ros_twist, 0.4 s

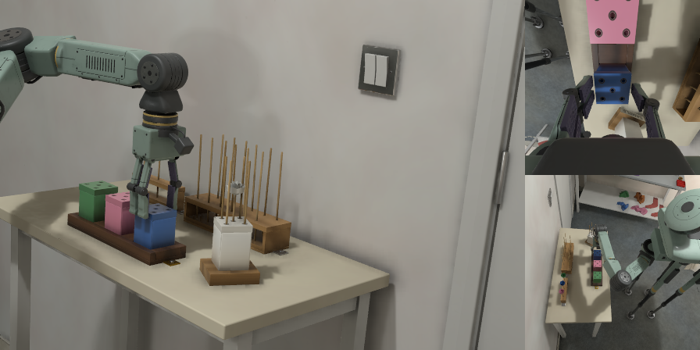R 567 -89 99, 0 0 -100, 100 2 0, 62. Base. Camera -317 -1263 520, 68 69 -23, 72 -68 8

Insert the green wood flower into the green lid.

twist: {linear: {x: 0.009, y: 0.011, z: 0.042}, angular: {x: 0.01, y: 0.00, z: -0.01}}
gripper: {position: 0.068}
cmd_vel: {linear: {x: 0.000, y: 0.000}, angular: {z: 0.000}}
